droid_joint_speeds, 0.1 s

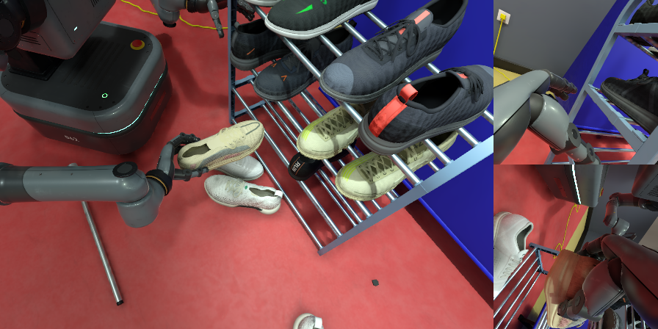R joints -1 65 -3 105 131 -71 -151, 493 -260 277, 66 60 -46, -67 74 0, 60, tips 17 9 124, 27 86 125, 6 85 124, -16 82 122. L joints -17 50 -32 138 -48 -52 146, 479 177 370, 78 -50 -38, -60 -77 -23, 96, tips 17 13 122, 29 -106 123, 6 -107 125, -18 -107 121. Torso joints 11. Camera 677 -582 935, -7 46 -89, 97 25 5

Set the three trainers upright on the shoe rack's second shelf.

[0.11, -0.05, -0.09, -0.03, -0.06, 0.03, 0.04, 0.53, 0.000, 0.000, 0.000, 0.000, 0.000, 0.000, 0.000, 0.000, 0.000, 0.000, 0.000, 0.000, 0.00, 0.00, 0.00, 0.00, 0.00, 0.00, 0.00, 0.00, 0.000, 0.000, 0.000, 0.000, 0.000, 0.000, 0.000, 0.000, 0.000, 0.000, 0.000, 0.000, 0.000]
